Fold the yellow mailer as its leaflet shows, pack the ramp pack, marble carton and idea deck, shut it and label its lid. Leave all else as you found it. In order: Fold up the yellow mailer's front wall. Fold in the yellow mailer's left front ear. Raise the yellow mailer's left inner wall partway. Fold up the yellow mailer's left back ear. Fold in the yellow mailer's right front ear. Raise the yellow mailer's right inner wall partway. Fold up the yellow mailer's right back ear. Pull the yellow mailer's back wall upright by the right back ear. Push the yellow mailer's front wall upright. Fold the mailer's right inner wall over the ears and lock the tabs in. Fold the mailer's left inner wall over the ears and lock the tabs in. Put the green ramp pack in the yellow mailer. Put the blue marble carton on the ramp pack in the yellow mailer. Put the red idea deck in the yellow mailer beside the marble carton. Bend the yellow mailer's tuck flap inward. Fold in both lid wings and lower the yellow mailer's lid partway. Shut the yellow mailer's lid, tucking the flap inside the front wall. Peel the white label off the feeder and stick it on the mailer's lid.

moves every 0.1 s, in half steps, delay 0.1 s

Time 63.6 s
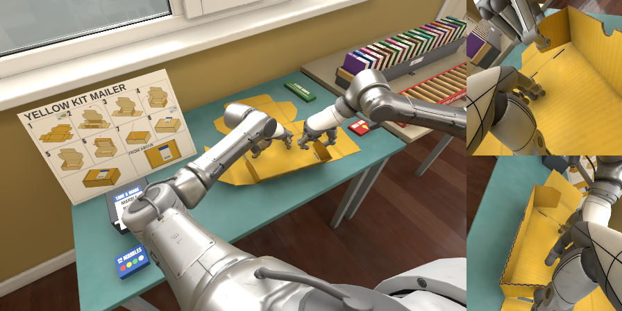C548 R556648385506599510400507493024t515523622i517579624m507547580r489544572e659611354 L525660396498599515407504463104t508513632i525389635m507385635r489387631e458605306

R461510464499474496500 Lt503481505i499513504m501507502
R464514462499484498500 Li499513503
R469520458498492501500 Lt503480505
R483518468 Lm501507502
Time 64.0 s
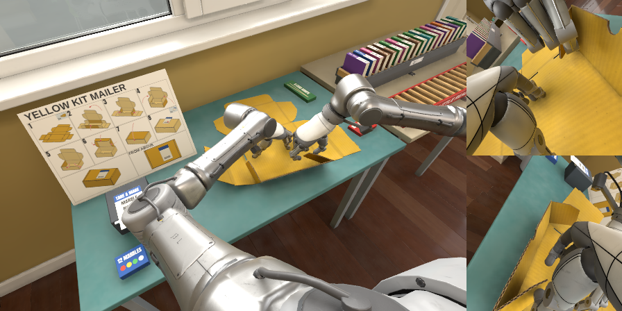C548 R549649378507599511403509477024t515523622i517579624m507547580r489544572e652610358 L525660396498599515407504463104t508512632i524392636m507386635r489387631e458605306

R503500501 Lt503480505i500508502
R524482535 Lt503479505i500506501m500507501
R540476548499504506500 Li500505501
R549482544498510511500 Li500504501
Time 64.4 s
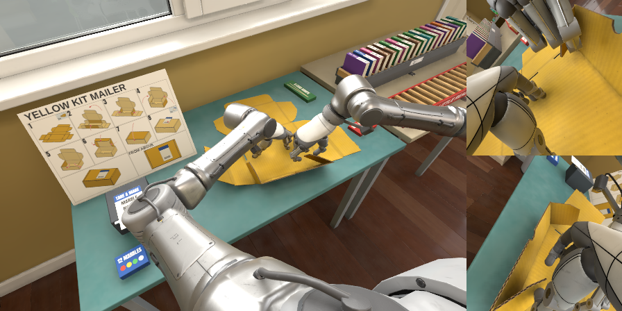C548 R550649378505599511403508476023t515524622i517579624m507547580r489544572e652610358 L525660396499599515407504463104t508512632i524393636m507387635r489387631e458605306

R559490537496514515500t500499501 Li500503500
R557482527496516515500
R538448513498510511500t500499500 Li501502500
R529424507500506507500 Lt503479504i501501500m500508501
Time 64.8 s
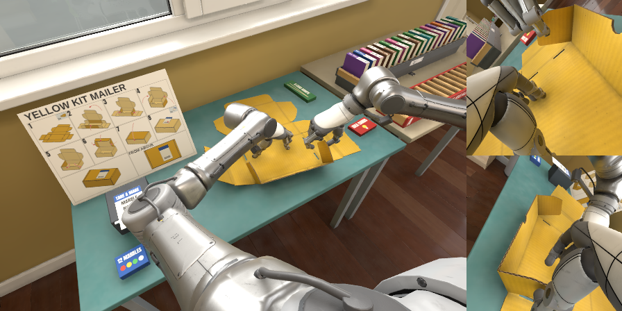C548 R561645385496600508401497486024t515523623i517579624m507547580r489544572e665608354 L525660396498599515407504463104t508512632i524393636m507386635r489387631e458605306

R548438518501504509500 Li501500500
R576470533501506512500e568478468 Li501499500
R593492543500508514500 Li501499500
R598504547500508517500 Li501499500
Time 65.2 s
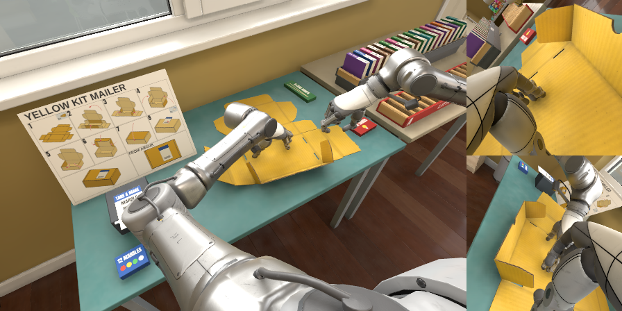C548 R573634389489599510401490489024t515523622i517579624m507547580r489544572e676601351 L524660396497599515407503463104t509512632i524390636m507386635r489387631e459605306

R596512548500508517500 Lt503479505i501499500m500509502
R588524544501508516500 Li501499500
R570548535502506513500 Li501499499
R549570525501504512500 Lt503479504
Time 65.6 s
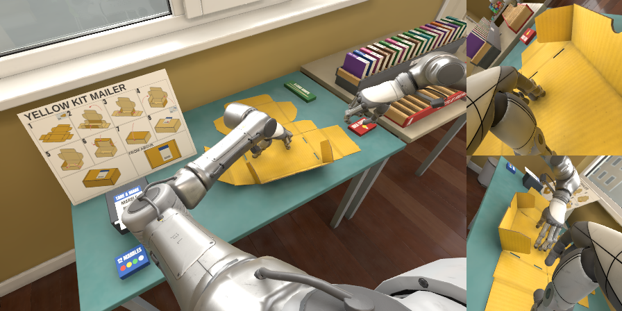C548 R592637399477597511403477495024t515523622i517579624m507547580r489544572e691598340 L524660396498599515407504463104t509510633i525389635m507386635r489387631e458605306

R526582514500502510500 Lt503480504i501498499m499510502
R511576505500500507500 Li501497499
R501546502 Li501496499m499510502
R498516501 Li501495498
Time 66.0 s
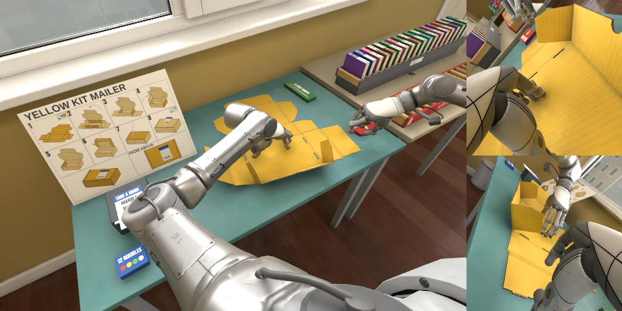C548 R597652401470595511405470495024t515523622i517579624m507547580r489544572e691605334 L524660396497599515407503463104t509511633i525390636m507387635r489387631e458605306

hold
R499500498 Lt503479504m499511502
R497506499 Li502495498
R494522499 Lt503478504i502494498
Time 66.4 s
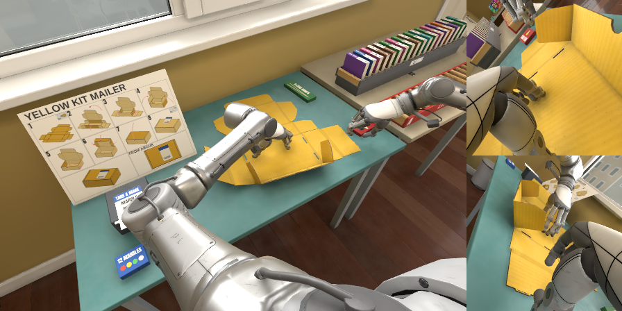C548 R597653401470595512404471495024t515523622i517579624m507547580r489544572e691606333 L524660396497599515407503463104t509511633i525390636m507386635r489387631e458604306

R492536498501500497500
R492544498 Li502494498m499511503
R490540500501500497500
R486524497 Li500498499m499512503
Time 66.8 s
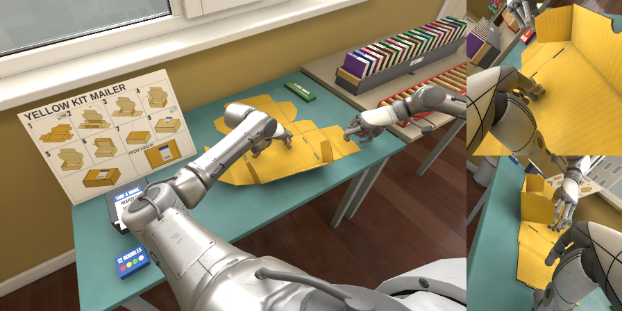C548 R596660401471595512404472495024t515523622i517579624m507547580r489544572e689609333 L524660396497599515407503463104t509511633i526385634m507386635r489387631e458604306

R485508496 Li499501500
R484508494t500500501 Li499503501
R482508495 Li499503501
R482508495t500500502 Lt503477505m500512502
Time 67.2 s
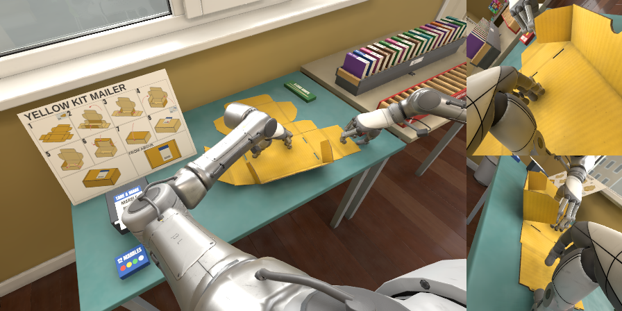C548 R593661400473595512404473495025t515522621i517579624m507547580r489544572e687610333 L524660396497599516407503463104t509511633i526386634m506386635r489387631e458604306

R481506494
R485496496498500504500t501504502
R489488495497500507500t501507502
R491484497498500508500t501510501 Li499501501
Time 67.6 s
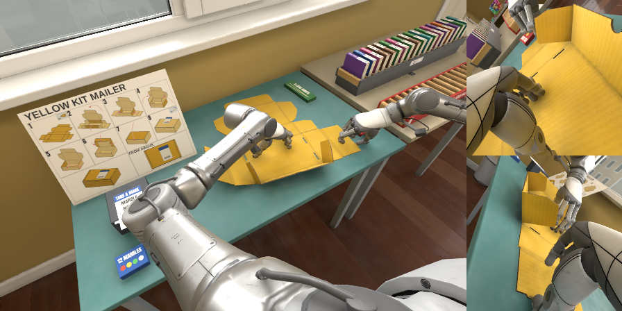C548 R591660400473595512404473495031t514515623i517579624m507547580r489544572e687610334 L525660396498599516407504463104t509510633i525387634m506387635r489387631e458605306

R491482497500500507500t502512499
R491482497500500507500t502514498 Lt503478504
R489482498500498507500t503516497 Li500501500
R488482496499498506500t503518496
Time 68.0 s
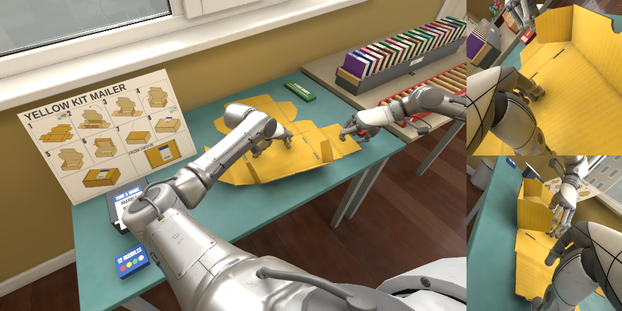C548 R591657399469594512405469495033t513514625i517579624m507547580r489544572e687610333 L525660396498599516407504463104t509511633i524388635m506388635r489387631e458605306

R485484496499500506500t504519495
R485488496t504520495 Li500499499
R491492497t504521495 Li500498499
R509498503499500498500t504521496
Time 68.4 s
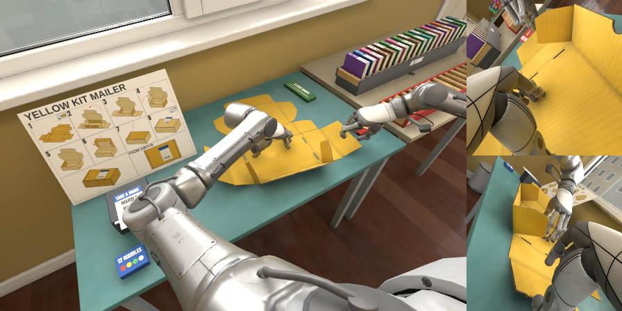C548 R591654399467594512406467495030t514517622i517579624m507547580r489544572e688609333 L525660396498599516407504464104t509511633i524390636m506388635r489387631e458604306

R523510509498500494500t504521496 Lt503476504i501497499
R520528508499502491500 Li501496499
R511538505499502488500t502509499 Lm500510503
R500534500t500503500 Lt503477504
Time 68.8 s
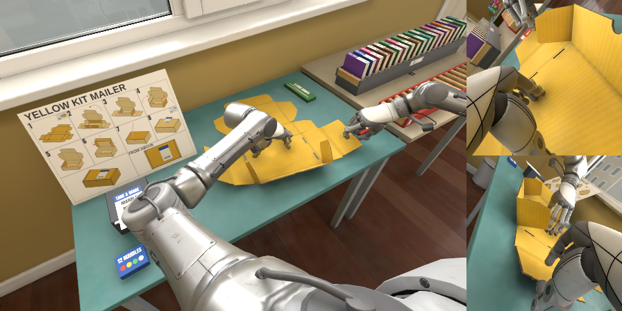C548 R595657401472595512404472495012t517534619i517579624m507547580r489544572e689608334 L524660396497599515407503463104t509510633i525388635m507387635r489387631e458604306

R492524498t500499501
R486512497t499497501
R482504495501500502500t499497501 Lt503478504i500501500
R481498494499500503500t500498501 Lm499510502
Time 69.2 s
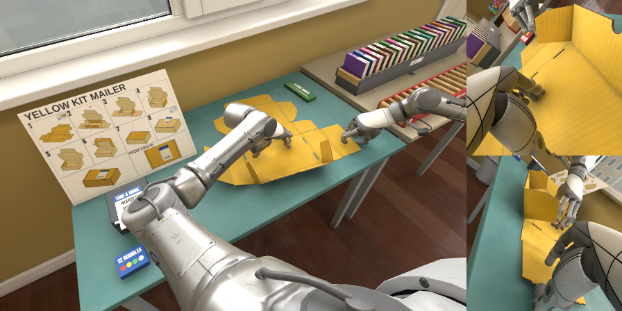C548 R594661400474596511403474495018t516529621i517579624m507547580r489544572e687609334 L524660396498599516407503463104t509510633i525386634m507387636r489387631e458604306

R482494495501500504500t500500501
R485484496498498508500t500502500
R491478497500498510500 Lt503478504i500497499
R493484497500500507500 Lt503479505
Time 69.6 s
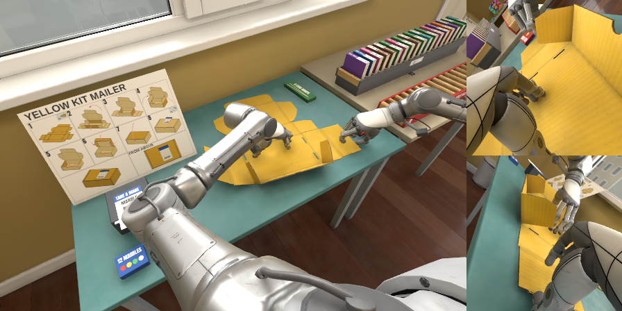C548 R592659400470595511405470495027t515520623i517579624m507547580r489544572e687610333 L524660396498599516407504464104t509511633i525390636m506388636r489387631e458604306

Rt501508499
Lt503480505i500497499m499508502
R494500499t502509499
R494496499499500503500t502510499 Li500497498
R491486497499498506500t502510498
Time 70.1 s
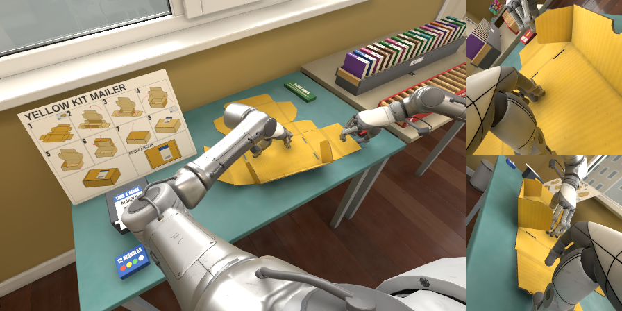C548 R592658400468594512405468495027t515519623i517579624m507547580r489544572e688610333 L524660396498599516407504464104t509510633i525388635m506388636r489387631e458605306

R485478496498498508500t502511498 Lt503481504m500508501
R479472495t502512498 Li501496499
R477472494t502512498 Lt503481504m500507501
R473472492499500498500t502512498 Lt503481504m500507502
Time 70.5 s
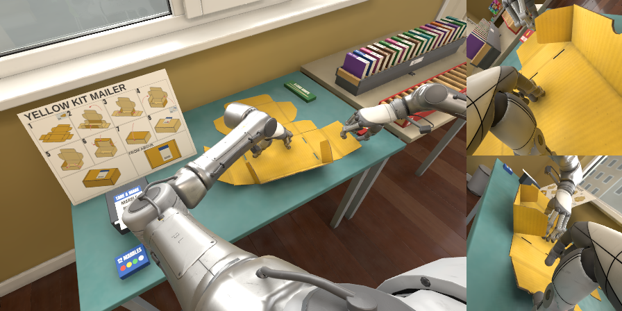C548 R591654399465593511407465494027t515520622i517579624m507547580r489544572e688610333 L525660396498599516407503464104t509510633i524389635m506388635r489387631e458604306

R469470490t502513498
R466458489500500500500 Lm500507502
R460446488499500503500t502512499 Lt503482504
R447436483500498514500t501507500
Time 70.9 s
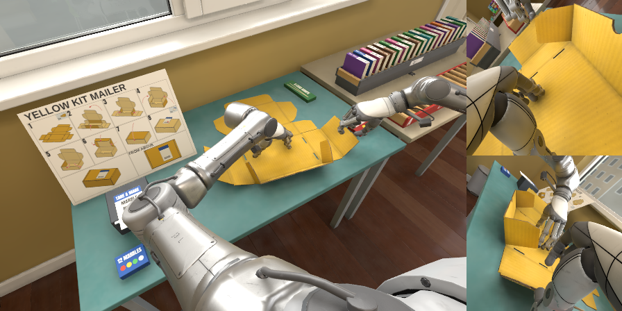C548 R586646398466593511406466494020t516527621i517579624m507547580r489544572e688607335 L524660396497599515407503463104t509510633i525387635m507388635r489387631e458604306

R428432476499498523500t500502501 Lm499507503
R413440472499498523500t500499501
R402452470500498517500t500498501 Li500499500
R396472469501498512500t499497501
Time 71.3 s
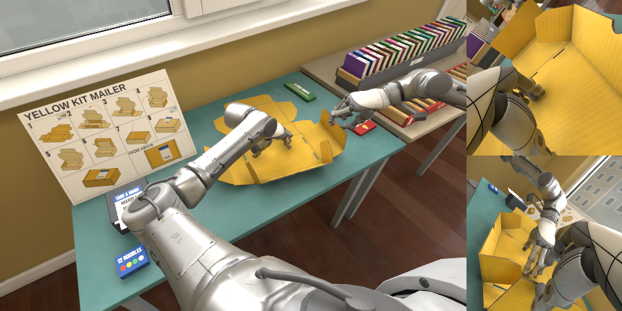C548 R572633393455589510411455493017t516530622i517579624m507547580r489544572e683610338 L524660396497599516407503463104t509509633i525386634m507387635r489387631e458604306

R415488475t499497500 Lt502483503i500501500
R485504496500500500500t499496500
R552512516499500496500t499496500 Lt502484504
R583516526498502494500
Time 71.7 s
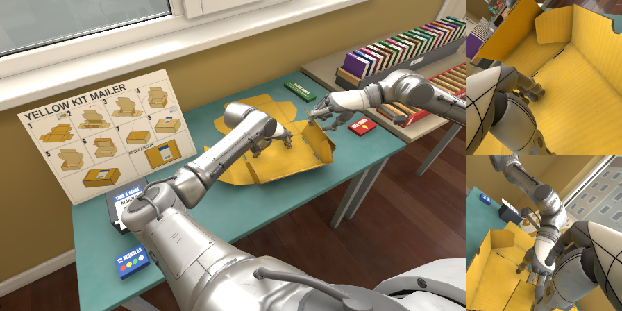C548 R557629389451587510413452493020t516526622i517579624m507547580r489544572e675614341 L524660396497599516407503464104t509510633i525387634m506387636r489387631e459604306

R582522529500502493500t500497500 Li500501501m499506502
R578544526500502490500
R571560529501500487500
R558562543498500487500
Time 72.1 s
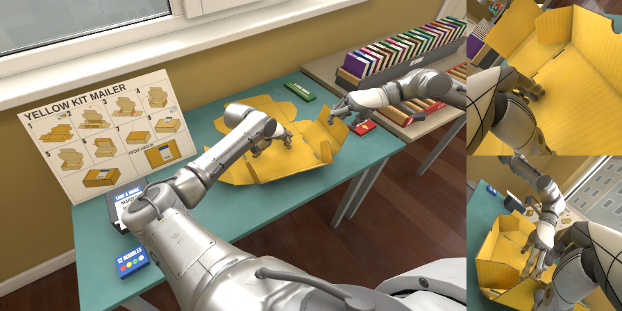C548 R575635394456589511410456494025t515522622i517579624m507547580r489544572e685608337 L524660396498599516407504464104t509510633i525387635m506388635r489387631e458604306

R537550562499500488500t500501500 Lt502485503
R507528585499500491500
R483510599498498494500 Lt502485503
R471502607499498496500 Lt502485503
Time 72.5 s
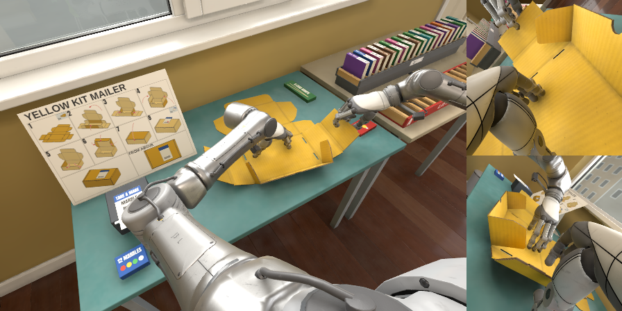C548 R583645407462592510407463494024t515522622i517579624m507547580r489544572e682607341 L524660396498599516407503464104t509510633i525388635m506388636r489387631e458604306

R469504604499498496500 Lm500505501
R463508595500498493500
R451516574500500493500
R438532530500502490500 Lm500504502
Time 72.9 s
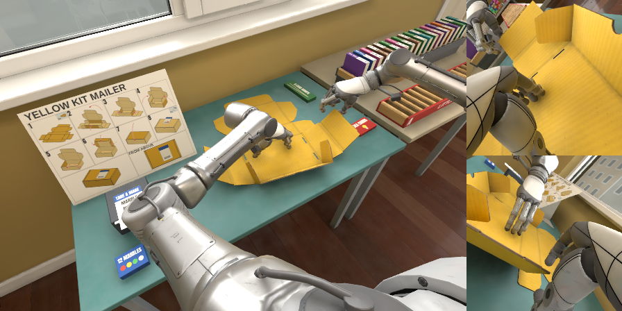C548 R577647428465593508407465492024t515523622i517579624m507547580r489544572e664605356 L525660396497599515407503464104t509511633i525388635m506388635r489387631e458604306

R438538494502502489500 Lt502484504
R462526487
R485508496
hold
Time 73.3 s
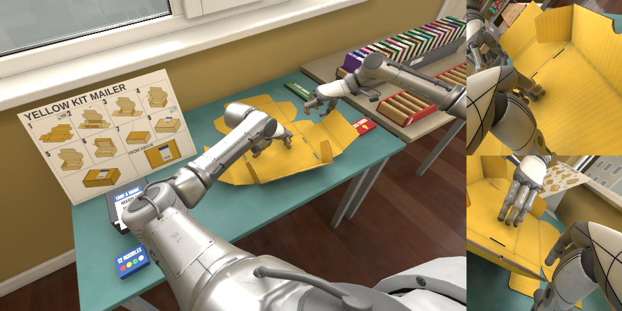C548 R567653431470595508405471492024t515523622i517579624m507547580r489544572e654605360 L524660396497599516407503464104t509510633i525387635m507388635r489387631e458604306

Lm500504502
hold
Lt502486503
R497514499
R493530497
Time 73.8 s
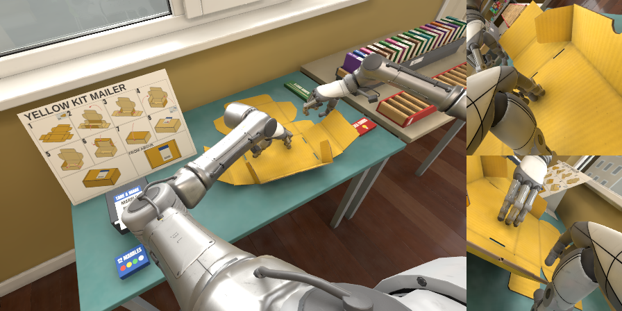C548 R566653431470595509405471492024t515523622i517579624m507547580r489544572e654606360 L524660396497599516407503463104t509510633i525387635m507388635r489387631e458604306

R491542497
R489544498 Li500501500m499503502
R488532496
R488514496
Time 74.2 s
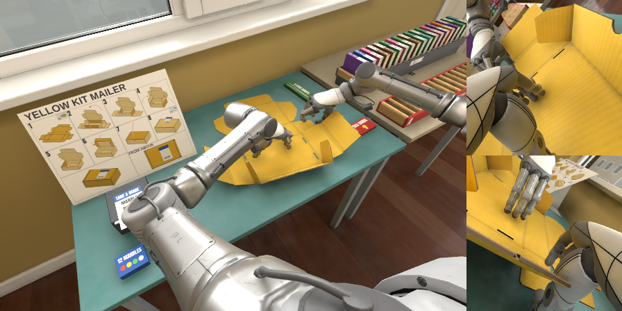C548 R564661430470595509405471492024t515523622i517579624m507547580r489544572e651609359 L524660396497599516407503463104t509510633i525387635m507388635r489387631e458604306

R487506495 Li500502500
R485506496 Li499504501
R485506496t500500501 Li499505501
R482506495 Lt502486503i499506501
